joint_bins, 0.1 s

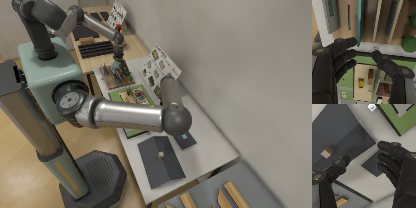R joints 107 51 -118 117 -72 3 113, 462 -261 161, 0 0 -100, 75 66 0, 49, tips 0 -34 145, 23 32 146, 0 33 147, -23 33 147. L joints 102 53 -125 103 -67 4 -51, 473 345 91, -9 1 -100, 99 -14 -9, 26, tips 0 23 145, 23 -21 146, 0 -21 146, -23 -21 146. Torso joints 805. Base. Camera 46 -717 995, 42 54 -73, 83 -55 7

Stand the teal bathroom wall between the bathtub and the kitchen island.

128 128 128 128 128 128 128 99 128 128 128 128 128 128 128 128 128 128 128 128 128 134 126 125 129 127 119 53 128 128 128 128 128 128 128 128 128 128 128 128 128 128 128 128
